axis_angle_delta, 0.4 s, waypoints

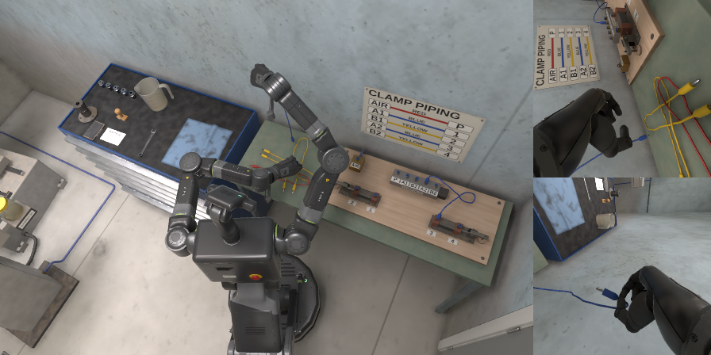R 564 -150 520, 72 -25 -64, 33 94 0, 0, tips 18 39 107, 19 52 109, 7 45 62, -10 44 56, -22 42 51. L 425 -183 119, 79 0 -61, -1 100 0, 11, tips 17 -29 106, 18 -65 107, 6 -44 74, -10 -40 66, -22 -40 59. Base. Camera -414 -349 1594, 46 16 -87, 3 -99 -16

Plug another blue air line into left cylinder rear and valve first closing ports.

right position: -2.9 1.4 0.8; gripper: 0.0; thumb: 0.1 1.1 -0.7; index: 0.2 -1.1 -0.8; middle: 0.0 -0.1 -0.1; ring: 0.0 -0.1 -0.1; little: 0.0 0.0 0.0
left position: 0.0 0.0 0.0; rotation: 0.68 0.66 0.32 0.2; gripper: 1.1; thumb: 0.0 0.0 0.0; index: 0.0 0.0 0.0; middle: 0.0 0.0 0.0; ring: 0.0 0.0 0.0; little: 0.0 0.0 0.0
base: 0.0 0.0 0.0
